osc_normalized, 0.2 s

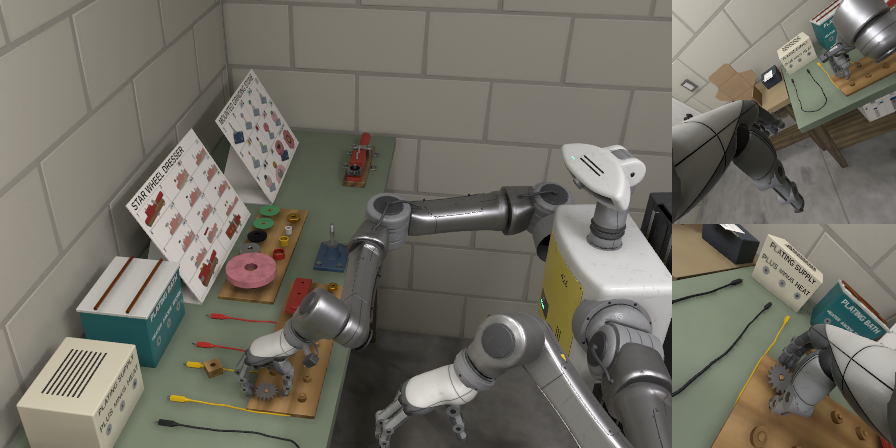R 736 133 28, 3 -1 -100, 98 -17 3, 55, tips 13 15 134, 25 86 136, 7 87 136, -11 44 71. L 461 403 201, 0 0 -100, -100 0 0, 104, tips 9 10 133, 25 -112 135, 7 -113 135, -11 -113 131. Base. Camera 610 1180 1083, -1 -85 -53, -100 2 0

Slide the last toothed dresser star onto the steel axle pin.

[-0.006, -0.006, 0.000, 0.000, 0.000, 0.000, -0.05, 0.000, 0.000, 0.000, 0.000, 0.000, 0.000, 0.000, 0.000, 0.000, 0.000, 0.000, 0.000, 0.000, 0.000, 0.000, 0.000, 0.000, 0.000, -1.00, 0.000, 0.000, 0.000, 0.000, 0.000, 0.000, 0.000, 0.000, 0.000, 0.000, 0.000, 0.000, 0.000, 0.000, 0.000]
